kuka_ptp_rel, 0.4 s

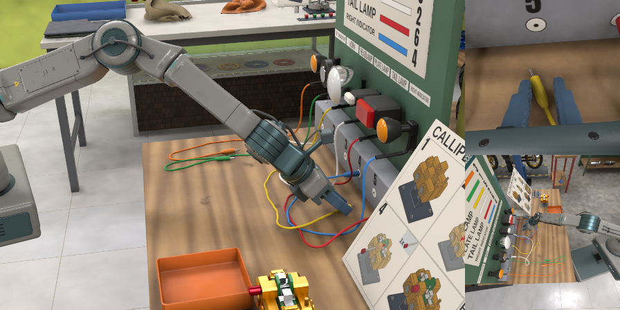R joints 17 64 -33 67 -90 -32 -80, 748 -410 18, 68 -20 -71, -26 -97 3, 24. Torso joints 466. Camera 129 -1277 639, 36 83 -43, 91 -41 -3

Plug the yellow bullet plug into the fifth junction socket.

PTP_REL {A1 -0.01, A2 -0.26, A3 0.17, A4 0.58, A5 0.43, A6 0.13, A7 -0.69}
GRIP(19.6)
